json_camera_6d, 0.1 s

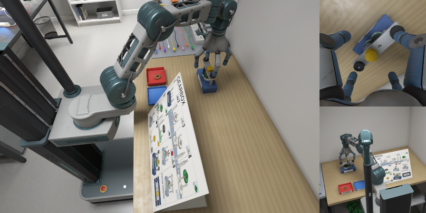R 256 -214 845, 5 60 80, 100 -9 0, 122, tips 0 -71 158, 70 0 158, 0 70 158, -70 0 158. Base. Camera 1553, -5 -60 -80
{"arm": {"position": [0.256, -0.214, 0.845], "rotation": [-0.076, -0.792, 0.606, 0.996, -0.094, 0.003], "gripper": 0.122, "thumb": [0.000, -0.071, 0.158], "index": [0.070, 0.000, 0.158], "middle": [0.000, 0.070, 0.158], "ring": [-0.070, 0.000, 0.158]}, "base": [0.000, 0.000, 0.000]}

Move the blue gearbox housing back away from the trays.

{"arm": {"position": [0.255, -0.220, 0.849], "rotation": [0.382, -0.748, 0.543, 0.923, 0.274, -0.271], "gripper": 0.130, "thumb": [0.000, -0.073, 0.158], "index": [0.075, 0.000, 0.158], "middle": [0.000, 0.075, 0.158], "ring": [-0.075, 0.000, 0.158]}, "base": [0.000, 0.000, 0.000]}
